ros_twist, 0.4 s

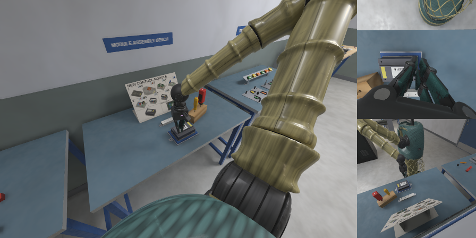R 470 -399 997, 1 0 -100, 46 89 0, 8. Base. Head -43 42. Camera 111 -56 1514, 54 -51 -67, -68 -73 0

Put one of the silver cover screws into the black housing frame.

twist: {linear: {x: -0.009, y: 0.002, z: -0.070}, angular: {x: -0.01, y: 0.00, z: 0.02}}
gripper: {position: 0.000}
cmd_vel: {linear: {x: 0.000, y: 0.000}, angular: {z: 0.000}}
head: {pan: 0.00, tilt: 0.00}
